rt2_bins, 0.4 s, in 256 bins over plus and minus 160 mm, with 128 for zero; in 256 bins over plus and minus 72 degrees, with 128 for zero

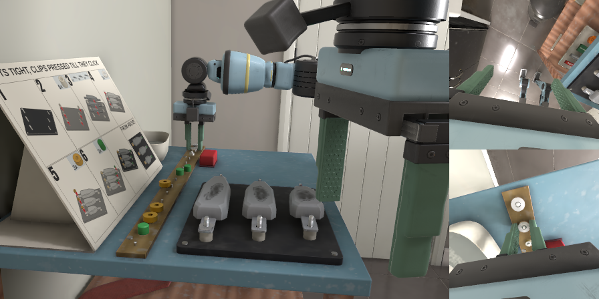R 546 -626 24, 0 0 -100, -97 24 0, 21. L 492 207 182, 0 0 -100, 0 -100 0, 110. Base. Camera 640 464 303, -16 -95 -25, -99 15 3

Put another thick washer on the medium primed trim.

0 127 140 156 128 128 128 255 128 128 128 128 128 128 0 128 128 128
